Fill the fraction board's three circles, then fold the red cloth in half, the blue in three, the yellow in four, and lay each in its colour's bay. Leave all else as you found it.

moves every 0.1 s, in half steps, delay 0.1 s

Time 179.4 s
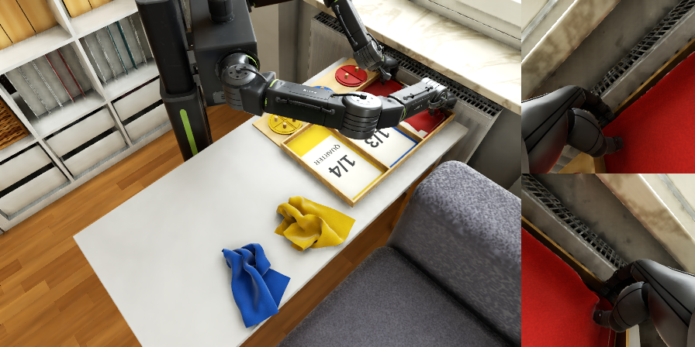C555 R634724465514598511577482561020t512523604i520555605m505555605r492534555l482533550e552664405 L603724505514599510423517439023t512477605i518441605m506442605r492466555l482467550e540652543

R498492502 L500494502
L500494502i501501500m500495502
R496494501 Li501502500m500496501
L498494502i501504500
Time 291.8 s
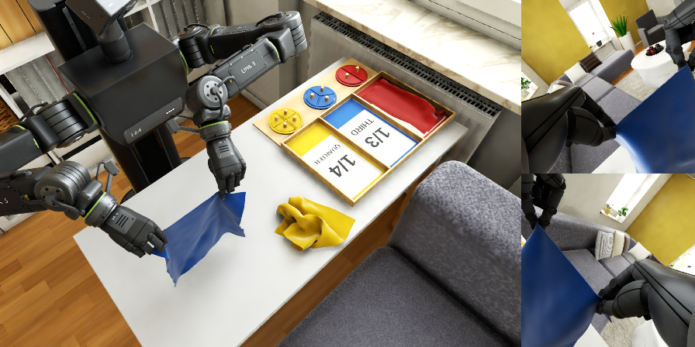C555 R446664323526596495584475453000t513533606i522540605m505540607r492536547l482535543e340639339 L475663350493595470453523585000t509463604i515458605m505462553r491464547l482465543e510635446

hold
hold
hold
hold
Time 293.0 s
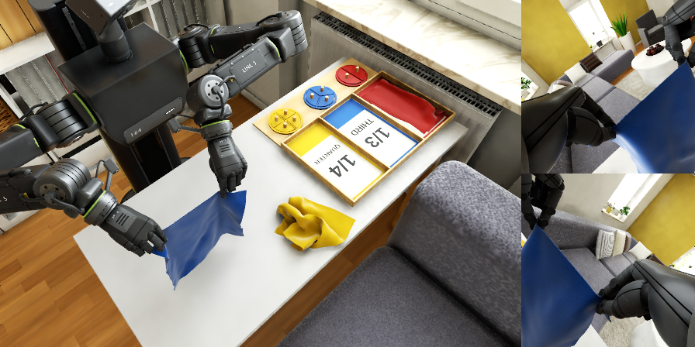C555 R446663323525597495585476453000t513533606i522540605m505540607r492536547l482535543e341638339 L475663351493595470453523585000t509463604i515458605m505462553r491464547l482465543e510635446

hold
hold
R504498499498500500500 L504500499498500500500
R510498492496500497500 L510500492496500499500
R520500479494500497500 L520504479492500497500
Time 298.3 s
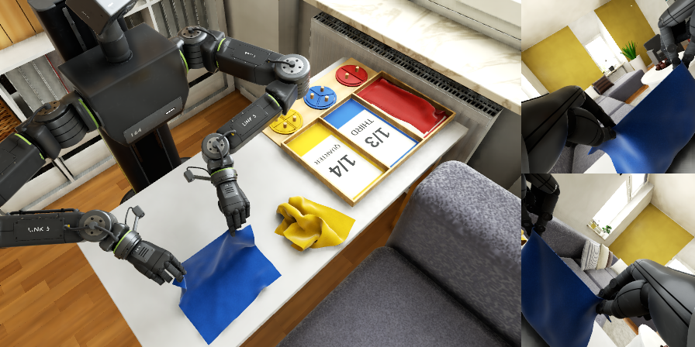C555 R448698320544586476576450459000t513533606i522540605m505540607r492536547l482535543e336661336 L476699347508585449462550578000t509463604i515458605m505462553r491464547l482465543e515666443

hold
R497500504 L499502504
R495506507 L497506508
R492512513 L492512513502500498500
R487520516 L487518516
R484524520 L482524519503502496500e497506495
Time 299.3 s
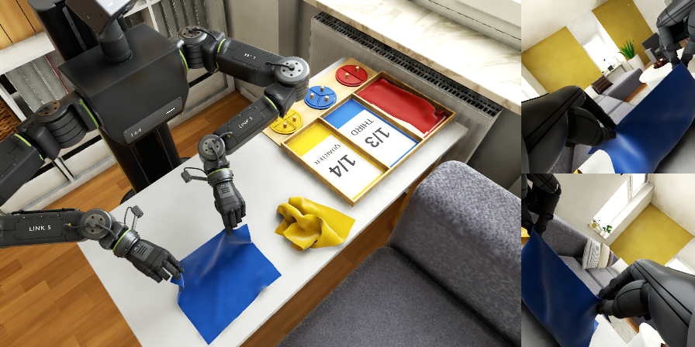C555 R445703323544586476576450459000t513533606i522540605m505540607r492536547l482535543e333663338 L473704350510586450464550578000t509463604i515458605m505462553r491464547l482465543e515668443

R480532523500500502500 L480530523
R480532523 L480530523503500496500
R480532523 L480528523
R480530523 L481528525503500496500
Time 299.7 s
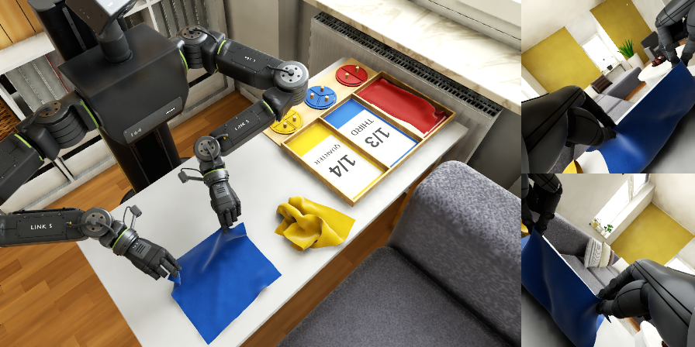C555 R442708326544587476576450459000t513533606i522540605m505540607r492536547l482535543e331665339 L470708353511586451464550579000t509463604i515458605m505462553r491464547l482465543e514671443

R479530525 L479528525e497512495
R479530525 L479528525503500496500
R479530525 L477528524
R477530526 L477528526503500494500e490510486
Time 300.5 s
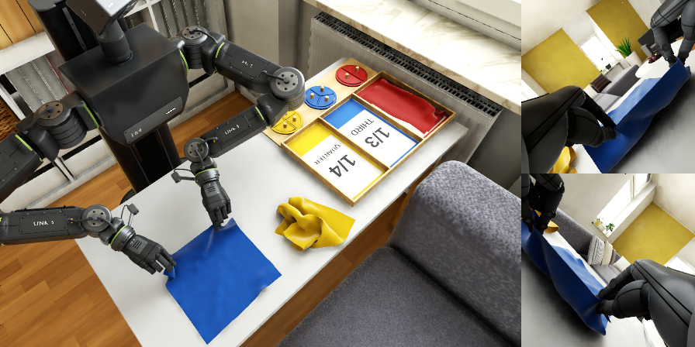C555 R435718334544587476576450459000t513533606i522540605m505540607r492536547l482535543e327668341 L462718360514587452466550580000t509463604i515458605m505462553r491464547l482465543e511669437

R477522524 L489522527503494492500e357328401
R482518523500500500500 L498516524503492492500e377380429
R487512518 L501510518e410428456
R492508511 L502506513503496496500e447464476
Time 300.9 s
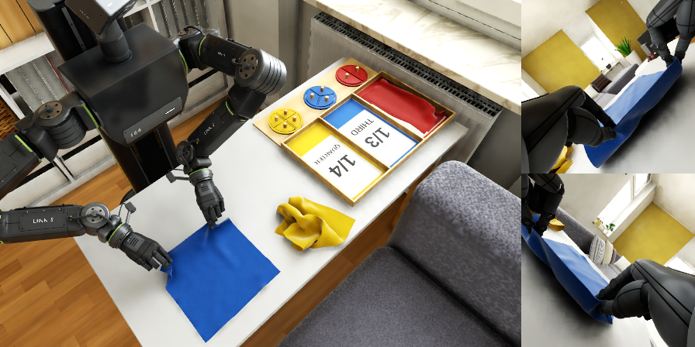C555 R432721337544587476576450459000t513533606i522540605m505540607r492536547l482535543e326668343 L459722364517587453467550580000t509463604i515458605m505462553r491464547l482465543e493642421

hold
L499500504
hold
hold
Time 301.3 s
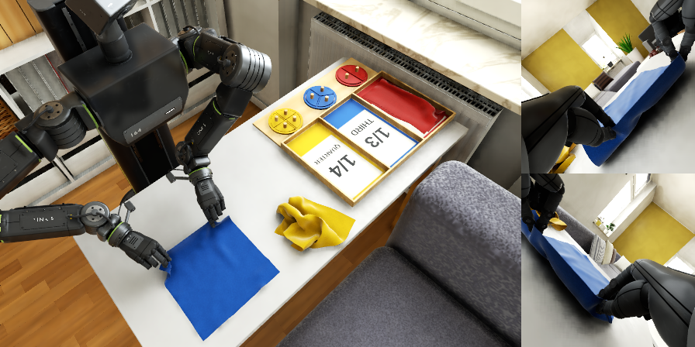C555 R431723338544587476576450459000t513533606i522540605m505540607r492536547l482535543e325669343 L459723365519587454466550580000t509463604i515458605m505462553r491464547l482465543e487637418

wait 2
Lt505485494i502516493m500500501
L502498500t504497498i500504497m500501504r501501502l500500501e509506504
L502498498t504510500i498488501m500502507r501501506l501502505e513510504
L505498497t504514501i497484501m500500506r500501505l501502506e521514508
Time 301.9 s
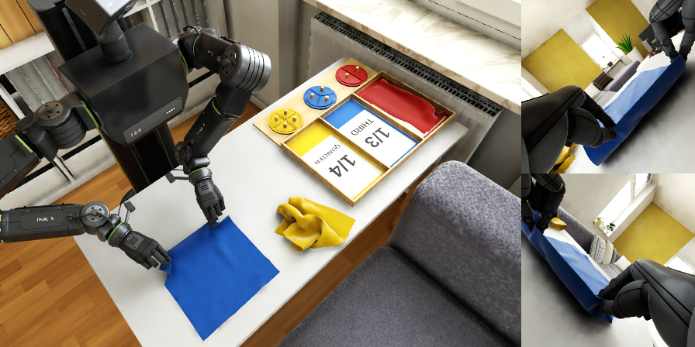C555 R431723338544587476576450459000t513533606i522540605m505540607r492536547l482535543e325669343 L459722365520587455466549580000t508464604i514457605m505463555r492465548l482465544e486637418

L505498495t504515501i498485500m500500505e525516510
L507496495t501508500i499494499r500500502l500500503e523518510
L505496495e523518510
L507496495i500501500m500500501r500500502e521516510
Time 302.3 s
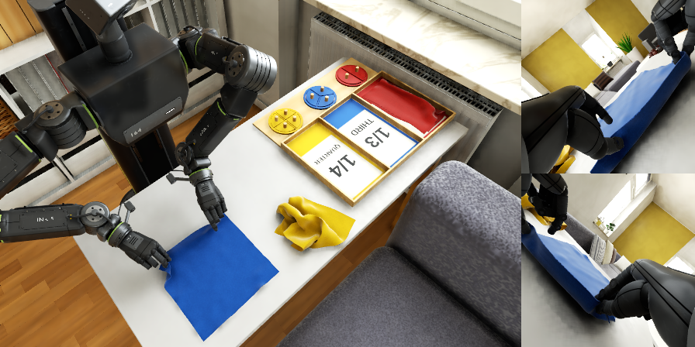C555 R431723338544587476576450459000t513533606i522540605m505540607r492536547l482535543e325669343 L460722364520587455466549580013t513479604i512443605m506463562r492466553l482467550e490639419

L507496495t500499500e524518512
L507496495e522518512
L507496497e522518512
L506496499e520520512
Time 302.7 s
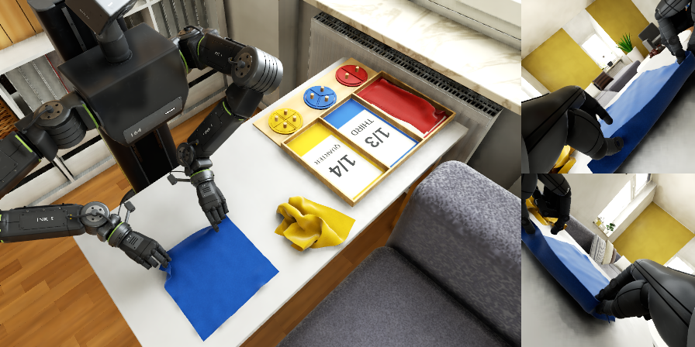C555 R431723338544587476576450459000t513533606i522540605m505540607r492536547l482535543e325669343 L461722363520587455466549580012t513478604i512443605m506463562r492466555l482467550e493642421

L508498503e524520514
L511498508e525518517
L512498512
L514498515
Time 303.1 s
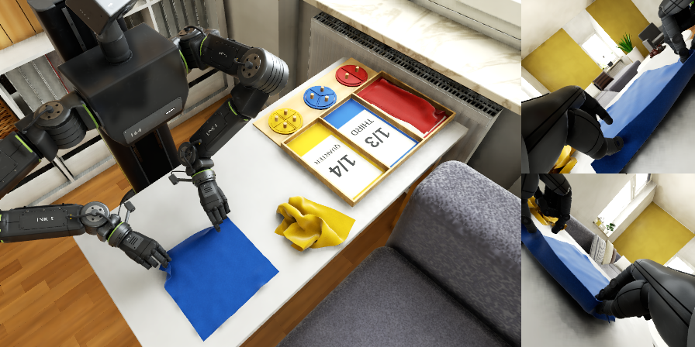C555 R431723338544587476576450459000t513533606i522540605m505540607r492536547l482535543e325669343 L462722363520587455466549580012t513478604i512443605m506463562r492466555l482467550e497644423

L514500515
L514500515
L514500515
L514498515
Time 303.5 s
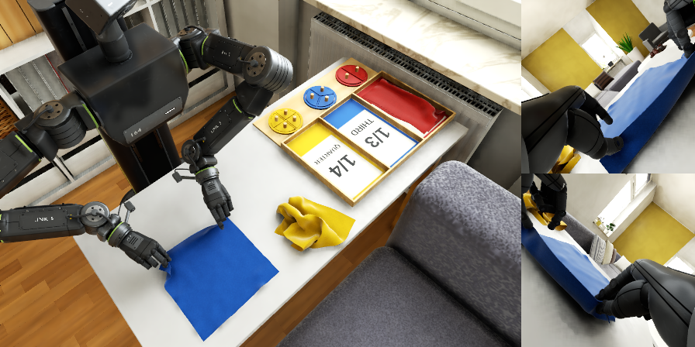C555 R431723338544587476576450459000t513533606i522540605m505540607r492536547l482535543e325669343 L464722365520587455466549580012t513478604i512443605m506463562r492466555l482467550e499645425

L514498515e517506517
L514498515e517510517
L512500512e516512515
L510498510e516508515
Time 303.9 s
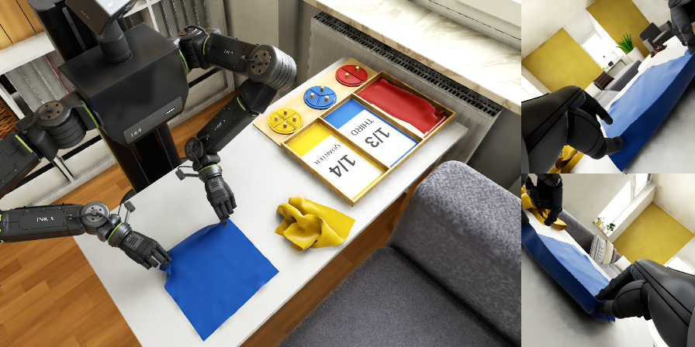C555 R431723338544587476576450459000t513533606i522540605m505540607r492536547l482535543e325669343 L466722367519587455466549580012t513478604i512443605m506463562r492466555l482467550e502645428

hold
hold
hold
hold
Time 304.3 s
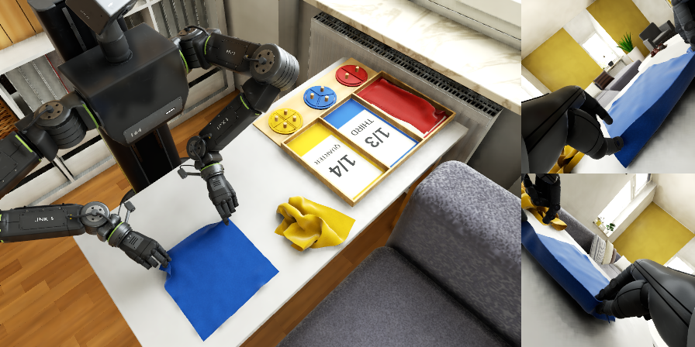C555 R431723338544587476576450459000t513533606i522540605m505540607r492536547l482535543e325669343 L467721368520587455466550580012t513478604i512443605m506463562r492466555l482467550e503646430

L500500502504498503500
L500502502508496503500e511510508
L500506502515494507500e516514513
L500508500521494510500
L500510500524492512500
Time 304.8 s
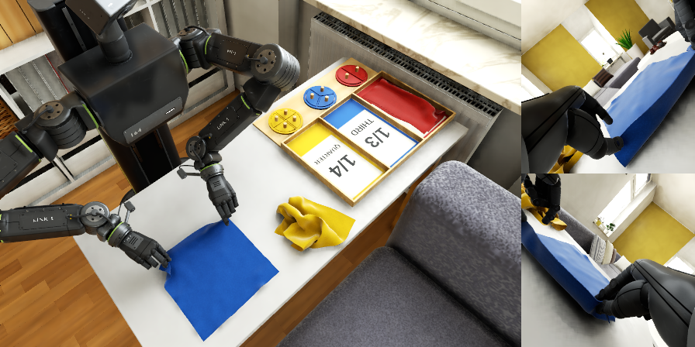C555 R431723338544587476576450459000t513533606i522540605m505540607r492536547l482535543e325669343 L467722368519588457465547581012t513478604i512443605m506463562r492466555l482467550e504647430

L500510500526492513500
L498508500528492515500
L500510500528492515500
L500510500528492515500
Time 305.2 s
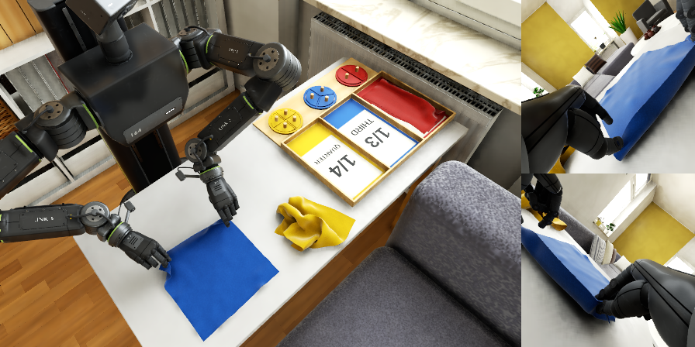C555 R431723338544587476576450459000t513533606i522540605m505540607r492536547l482535543e325669343 L467724368514595471458533585012t513478604i512443605m506463562r492466555l482467550e505647431

L500510502528492515500
L500508502524494512500e496486499
L500506502518496511500e492488497
hold
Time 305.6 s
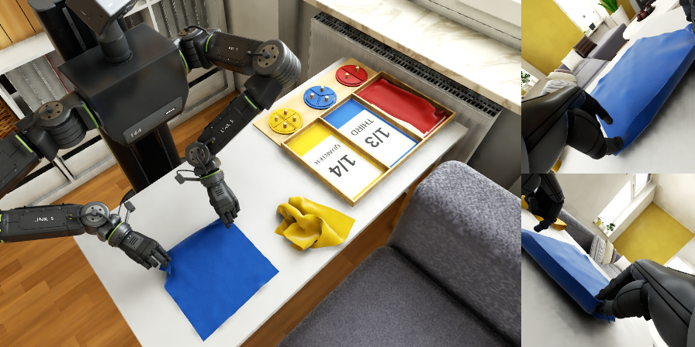C555 R431723338544587476576450459000t513533606i522540605m505540607r492536547l482535543e325669343 L467726368508599485453517586012t513478604i512443605m506463562r492466555l482467550e505645432

L500500502506498503500
hold
hold
hold
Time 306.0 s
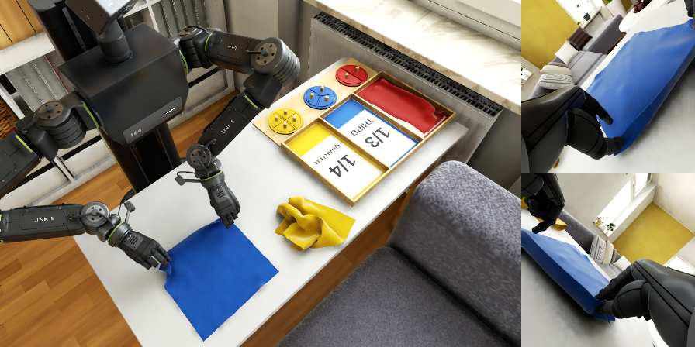C555 R431723338544587476576450459000t513533606i522540605m505540607r492536547l482535543e325669343 L467726368505599490451511587012t513478604i512443605m506463562r492466555l482467550e504644431

hold
L500498502
L497496504
L495494503
L491492505
L489492504
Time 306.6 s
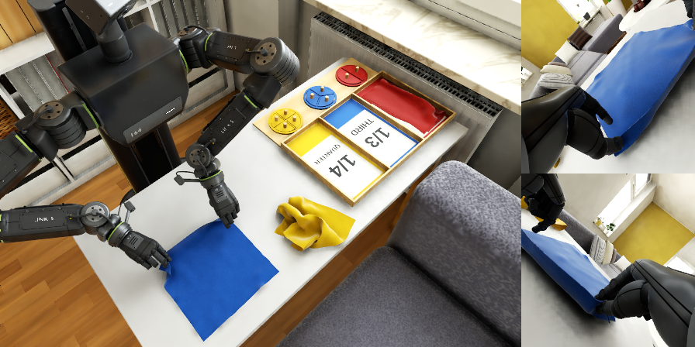C555 R431723338544587476576450459000t513533606i522540605m505540607r492536547l482535543e325669343 L466726368505599491451511587012t513478604i512443605m506463562r492466555l482467550e504644431

L489492506
L488494508
L488496510
L488500512
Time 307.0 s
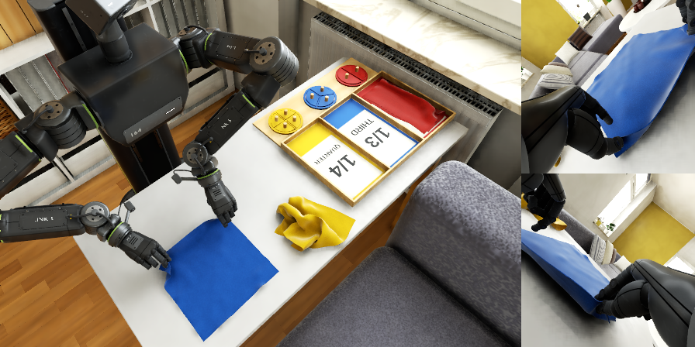C555 R431723338544587476576450459000t513533606i522540605m505540607r492536547l482535543e325669343 L465725369505599491451511586012t513478604i512443605m506463562r492466555l482467550e503643431

L488500512
L490502510
L490504510
L494508509
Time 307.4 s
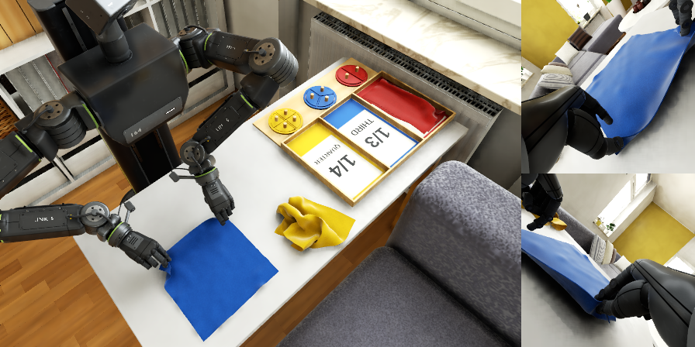C555 R431723338544587476576450459000t513533606i522540605m505540607r492536547l482535543e325669343 L463725370505599491451511586012t513478604i512443605m506463562r492466555l482467550e503643430

L496510509
L499510508
L499508506
hold
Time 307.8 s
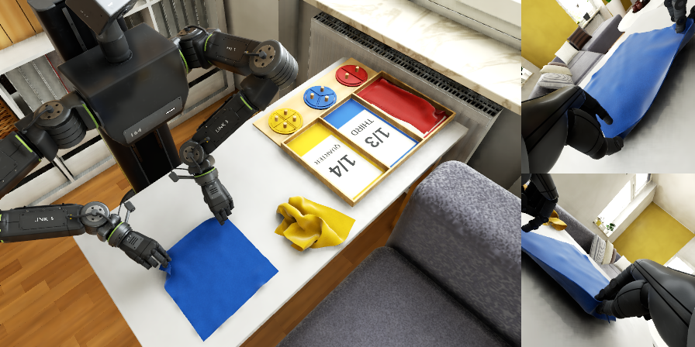C555 R431723338544587476576450459000t513533606i522540605m505540607r492536547l482535543e325669343 L462727371505599491451511587012t513478604i512443605m506463562r492466555l482467550e503645430

hold
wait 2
L499500504502500502500t500496500i501505500
hold
L499500506504498503500i500505500
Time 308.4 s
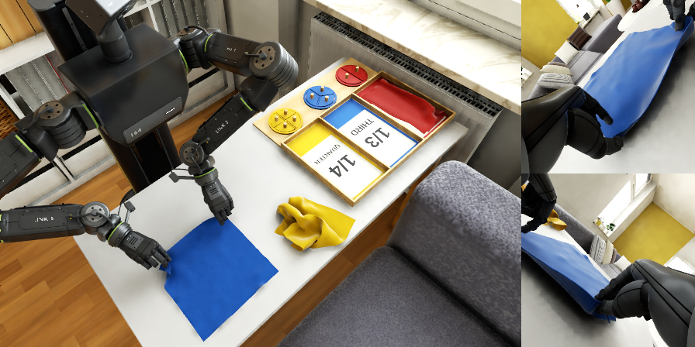C555 R431723338544587476576450459000t513533606i522540605m505540607r492536547l482535543e325669343 L462727372505599491451511587010t513477604i513445605m506463562r492466555l482467550e503645429

L499500508506498503500t500497500i500505500
L497500508506498503500t499497500i500505500
L497502508506498503500t500497500i501505500
L496502509506496503500t500496500i501505500
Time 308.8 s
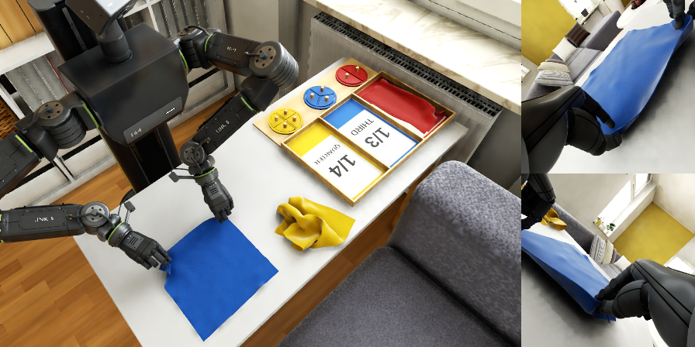C555 R431723338544587476576450459000t513533606i522540605m505540607r492536547l482535543e325669343 L462728372504600493450508586003t513472604i513451605m506463562r492466555l482467550e503645430

L496502509506496503500i501505500
L499502508506496503500t500496500i501505499
L499500506t500496500i501505498
L499500504t500495500i501505498
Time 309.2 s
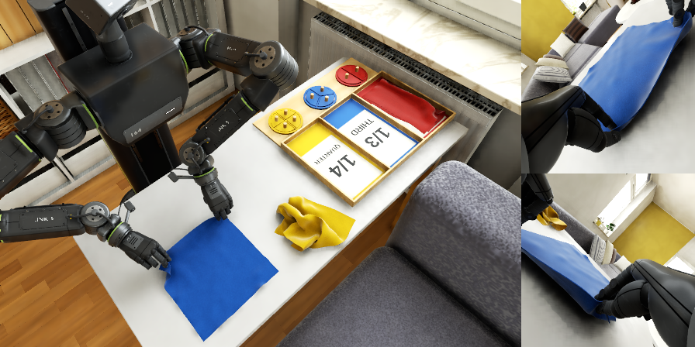C555 R431723338544587476576450459000t513533606i522540605m505540607r492536547l482535543e325669343 L461728373502600496448504586000t513469604i514456606m506463562r492466555l482467550e503645430

Lt500494500i500504499
Lt500493499
Lt500492499
Lt501493498
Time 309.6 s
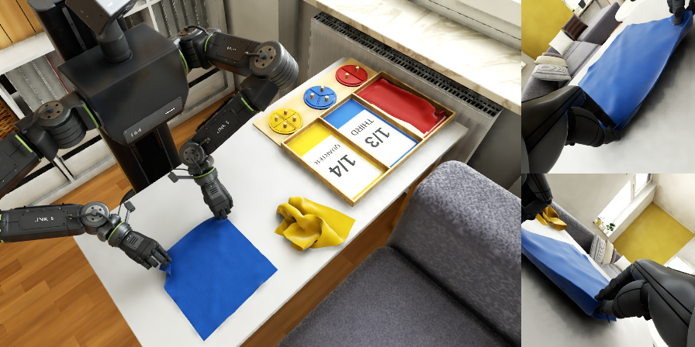C555 R431723338544587476576450459000t513533606i522540605m505540607r492536547l482535543e325669343 L461728374502600497448503585000t512468606i514456606m506463562r492466555l482467550e503645430

Lt501488496i501509497m500500499r500500499l500500499
Lt502484494i503514495m500500497r500500498l500500498
Lt502483494i503515494l501500498
Lm500500497r500500498l501500498
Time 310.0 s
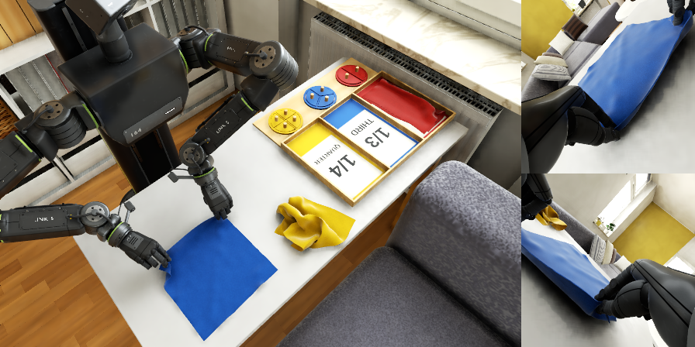C555 R431723338544587476576450459000t513533606i522540605m505540607r492536547l482535543e325669343 L461728374502600497448503585000t513467606i516457606m506463561r492466554l482467549e503645430

Lm500500497r500500498l501500498
Lr500500498l500500498
Lm500500497r500500498l500500498
Lr500500498l500500498
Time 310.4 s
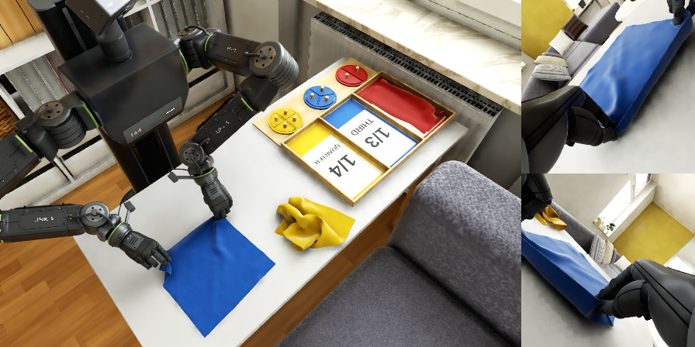C555 R431723338544587476576450459000t513533606i522540605m505540607r492536547l482535543e325669343 L461728374502600497448503585000t509466605i514458605m506463557r492466551l483467547e503645430

Lm500500498r500500498
Lm500500498r500500498l500499498
R500496502500500502500 L502496502r500499498
R502494500501500504500 L502490500498500500500m500499498
R504488499505502507500 L504482499494498499500l500499499e499488504
R505482497506504511500 L505476495492496499500r499499499e501484506
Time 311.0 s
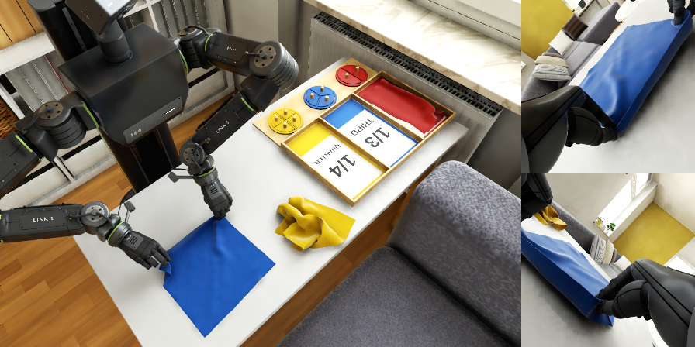C555 R431722338543587476576450459000t513533606i522540605m505540607r492536547l482535543e325669343 L461728374502600497448503585000t509466605i514458605m506463554r492465548l482466544e503645430

R505478495508504514500 L507470493490496498500e501482508
R505476495509504516500 L507466493488496498500r500499499e499484508
R507474495509502516500 L507464493488496498500
R507474495511502518500 L508464491486494498500
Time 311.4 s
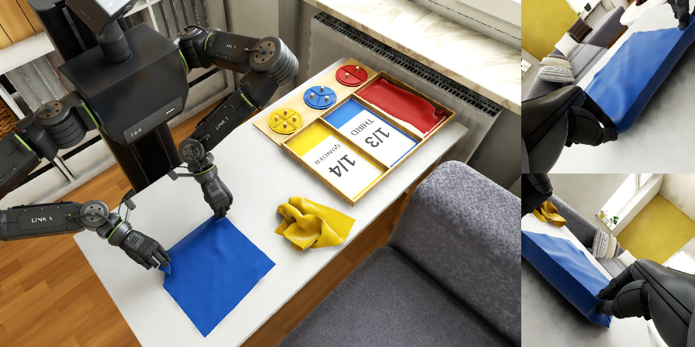C555 R431720337538590478578456456000t513533606i522540605m505540607r492536547l482535543e326667342 L462725373502600494447507584000t509466605i514458605m506462553r491464547l482465543e503643431

R507474495511504518500 L508464491486494498500
R507474495511504518500 L508464491486494498500
R507474493509504518500 L509464494488494498500
R507474493509502518500 L508464491488496498500
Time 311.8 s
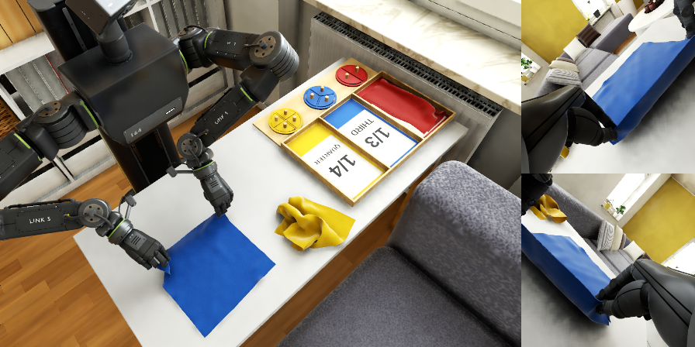C555 R432716336528595484581467452000t513533606i522540605m505540607r492536547l482535543e328665341 L464719371504599486444514582000t509466605i514458605m506462553r492464547l482465543e503640432

R510472492507502516500 L510464492490496498500e495480507
R512468488508500514500 L510462488492494499500e489464506
R517464485505498509500 L513460486494494499500e479452504
R520460479503496507500 L513458484496492499500e481452507
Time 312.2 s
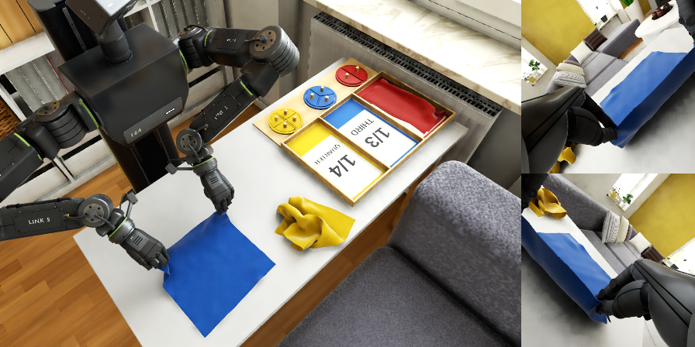C555 R433713335520597488583477449000t513533606i522540605m505540607r492536547l482535543e331663339 L465713369505598481442519579000t509466605i514458605m506462553r492464547l482465543e503637434

R523458476502494502500 L513458482500494500500
R525456474500494502500 L516456480500492500500
R525456474500492500500 L516456480502492500500
R525454474500492500500 L516454480500492500500
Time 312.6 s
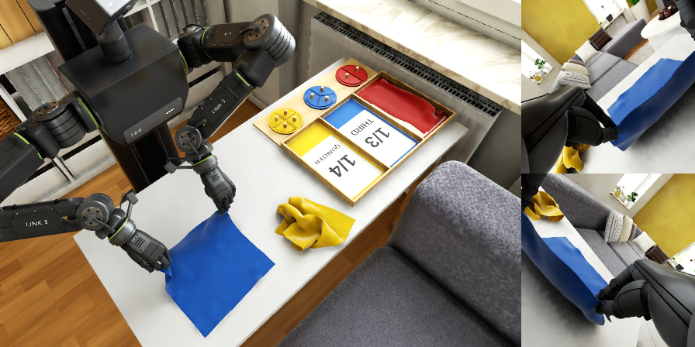C555 R436707331517598490585480451000t513533606i522540605m505540607r492536547l482535543e334660337 L467707366506598480439520577000t509466605i514458605m506462553r492464547l482465543e501631435

R525454474500492500500 L516454480500494500500
R525454472500494502500 L516456480500494502500
R525456472500494502500 L516456480500492502500e493480507
R525456472500492502500 L516456480502492502500e491480506
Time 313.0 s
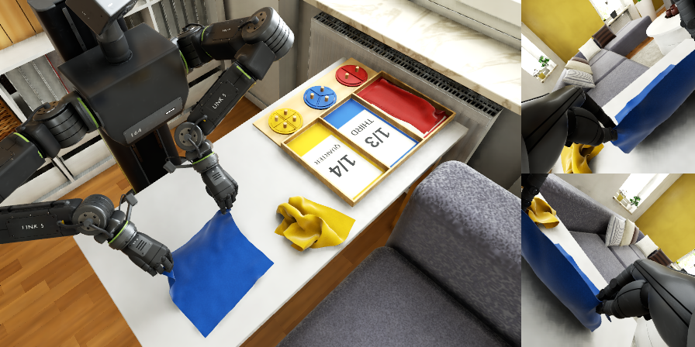C555 R440700327517598491587481455000t513533606i522540605m505540607r492536547l482535543e337657336 L469700362507598481436519575000t509466605i514458605m506462553r492464547l482465543e500628436

R525456474 L516456480502492500500e489480504
R523456474502492500500 L516456480502494500500e491484505
R525454474500492500500 L516456480500494500500e491486503
R525454474500492500500 L516456480500492502500
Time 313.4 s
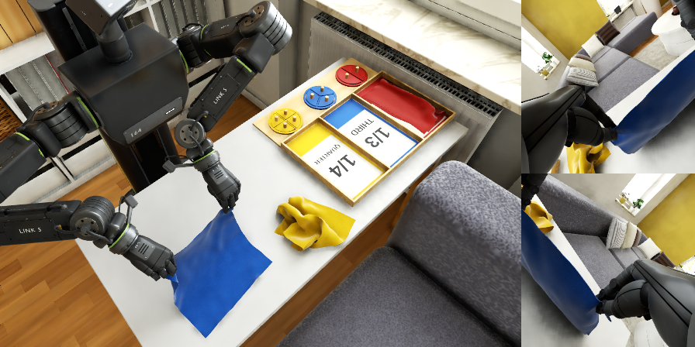C555 R444694322516598492589482458000t513533606i522540605m505540607r492536547l482535543e340654335 L472694359507598482433518572000t509466605i514458605m506462553r492464547l482465543e499625437

R525454476500492502500 L511454482500490500500
R523452476500490502500e527474495 L509454485500490500500
R520450479500488500500 L504452491500488500500
R520448481500486500500 L499450494500486500500e472468499
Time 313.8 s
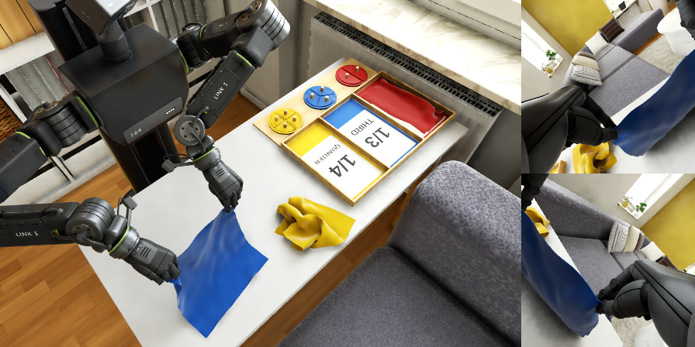C555 R447688318516598493591483461000t513533606i522540605m505540607r492536547l482535543e344651334 L474688356507598483431517570000t509466605i514458605m506462553r492464547l482465543e497623438

R519446485500484500500 L494448497500484500500e460458499
R519446485500482500500 L492446499500482500500e453454500
R519446487498482500500 L490446498500482500500e451454499
R519446485498482500500 L492446499500482500500e449456501
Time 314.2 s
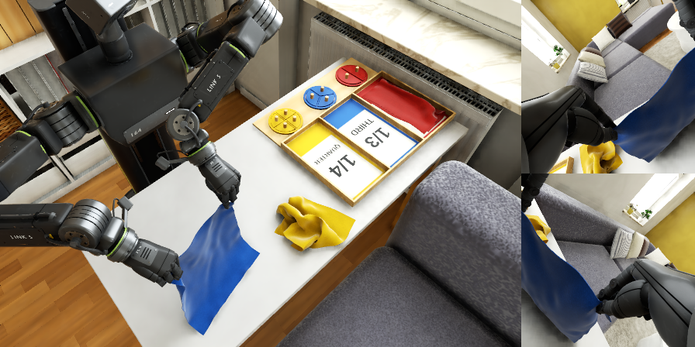C555 R450680315516599495594483469000t513533606i522540605m505540607r492536547l482535543e347648334 L474680355508598484425517564000t509466605i514458605m506462553r492464547l482465543e492617438

R519446487498482498500 L492446499500482500500e451460499
R517446487500482498500 L492446499500482500500e449462501
R517446487500482500500 L492446499500482500500e447462501
R519446487500482500500 L490446498500482500500e441462502
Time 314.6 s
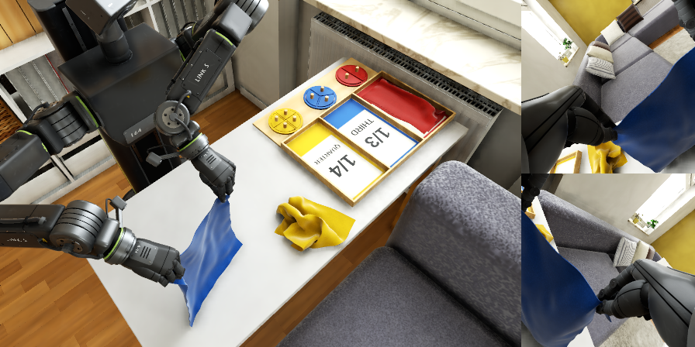C555 R453672312517599496596483478000t512533606i522540605m505540607r492536547l482535543e351646333 L472672354510598485419517556000t509466605i514458605m506462553r492464547l482465543e485611438

R519446485500482500500 L490446498500482500500e441464502
R519446487500482500500 L490446498498482500500e445470500
R517448487498484500500 L492448499498482500500e451476499
R516450489498484500500 L492452499498484500500e468488494
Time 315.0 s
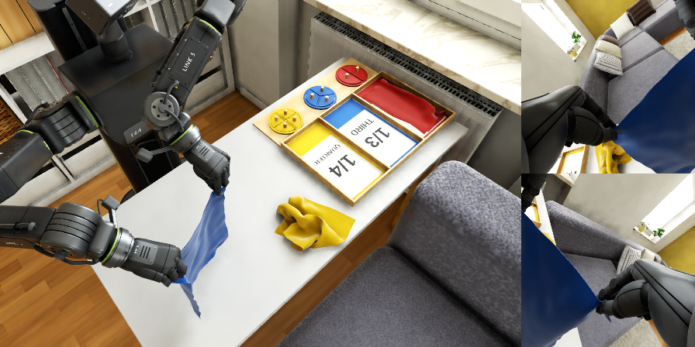C555 R456664310517599498598483488000t512533606i522540605m505540607r492536547l482535543e357643332 L471664353511598486414517548000t509466605i514458605m506462553r492464547l482465543e476605439

R514460490498488500500 L494460499500486500500e485498491
R511470494500490498500 L496470501500490500500e498506489
R507482497 L498482502
hold
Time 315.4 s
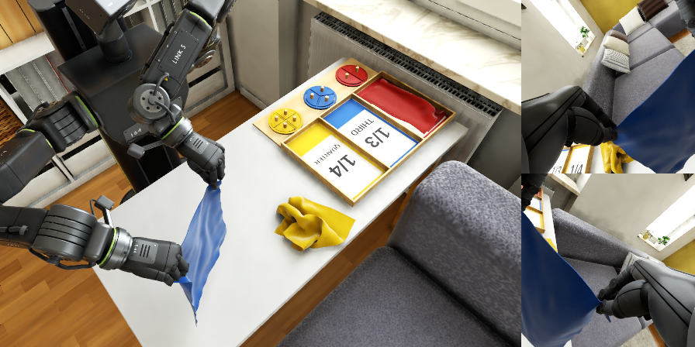C555 R458657308517599499598483495000t512533606i522540605m505540607r492536547l482535543e362641332 L470657353512598486411517541000t509466605i514458605m506462553r492464547l482465543e472603438

hold
hold
hold
hold
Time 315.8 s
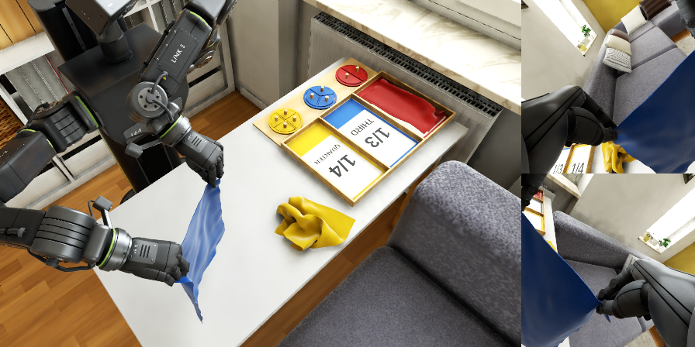C555 R458656307518598500598482496000t512533606i522540605m505540607r492536547l482535543e362641332 L470656353513598487410517540000t509466605i514458605m506462553r492464547l482465543e473604438

hold
B501500504
B503501513
B505502524
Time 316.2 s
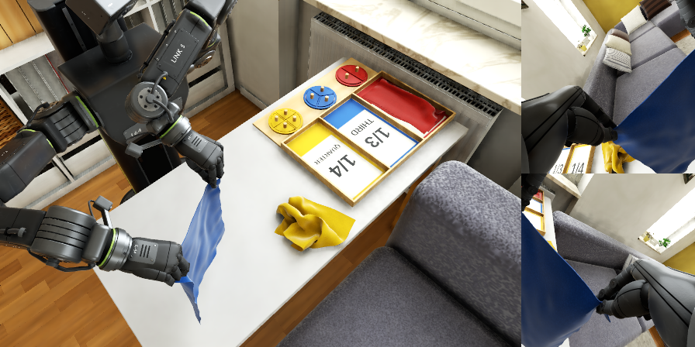C555 R458656307518598500598482496000t512533606i522540605m505540607r492536547l482535543e363641332 L470656353513598487410517540000t509466605i514458605m506462553r492464547l482465543e473604438

B507503534
B509504543
B511505552
B512506561
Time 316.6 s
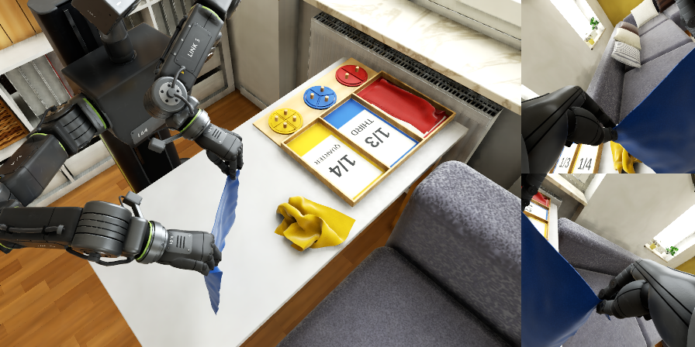C555 R475656313518598501598482505000t512533606i522540605m505540607r492536547l482535543e377641329 L482656359514598488407517532000t509466605i514458605m506462553r492464547l482465543e477604444

B514507568
B515507574
B516507578
B516508582
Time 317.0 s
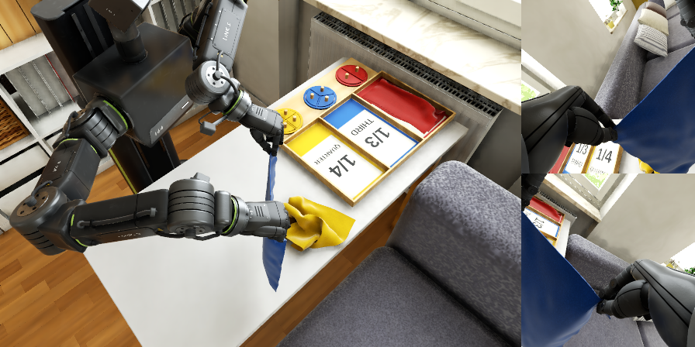C555 R506656328517598505595482524000t512533606i522540605m505540607r492536547l482535543e407641325 L504656375516598491402517514000t509466605i514458605m506462553r492464547l482465543e483604457

R497496504498500500500 B517509584
Ri496493497 B517509585
B517508584
B517508582
